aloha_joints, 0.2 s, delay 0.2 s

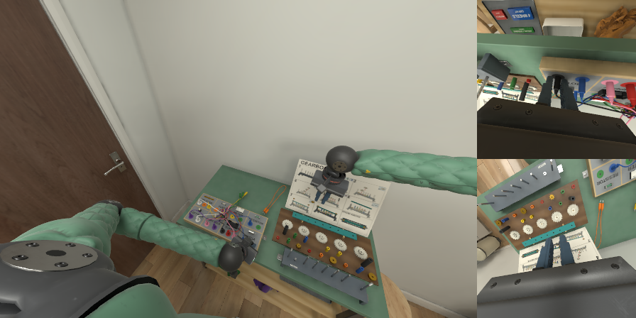R joints 95 45 -107 122 -95 76 -89, 632 -134 296, 1 0 -100, 23 97 0, 14. L joints 31 49 -88 133 -8 -71 76, 469 94 47, 63 -21 -75, 31 95 0, 16. Torso joints 896. Camera 144 31 826, 72 28 -63, 36 -93 0
[0.539, 0.860, -1.528, 2.313, -0.132, -1.241, 1.320, 0.15, 1.652, 0.784, -1.868, 2.134, -1.665, 1.334, -1.551, 0.13, 0.896]

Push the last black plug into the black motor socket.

[0.587, 0.885, -1.549, 2.385, -0.084, -1.292, 1.259, 0.14, 1.651, 0.784, -1.869, 2.134, -1.666, 1.334, -1.551, 0.13, 0.897]
